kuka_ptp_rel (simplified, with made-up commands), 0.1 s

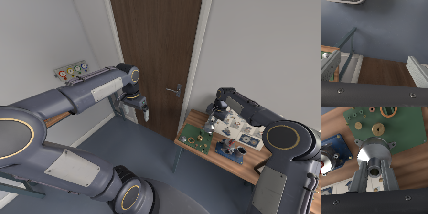R joints -16 52 6 60 -24 76 49, 591 -65 197, 0 0 -100, 37 93 0, 21. L joints -7 -7 -8 102 -21 85 1, 331 315 338, 0 0 -100, 0 100 0, 110. Torso joints 526. Base. Camera 47 38 742, 66 32 -68, 44 -90 0

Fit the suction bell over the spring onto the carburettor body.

R: PTP_REL {A1 1.47, A2 -2.61, A3 -0.15, A4 1.44, A5 0.19, A6 0.59, A7 -1.83}
R: GRIP(15.6)
